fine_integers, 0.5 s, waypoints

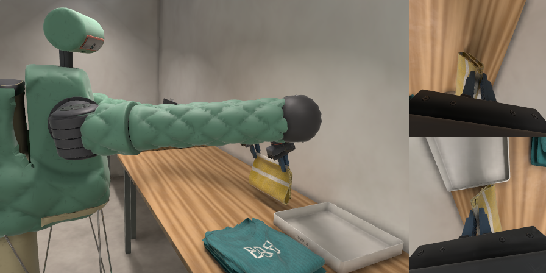R 892 -117 230, 37 0 -93, -93 0 -37, 8. L 891 91 229, 37 0 -93, 93 0 37, 13. Base. Camera 29 -1081 644, 43 87 -23, 90 -43 5
89165,-11687,22985,-20085,20170,-3909,799,89102,9123,22915,20152,20121,3961,1345,0,0,0

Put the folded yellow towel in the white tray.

98117,-29815,24120,-19501,19689,-4779,0,98155,-8925,24039,19628,19527,4703,663,1,-7,-2
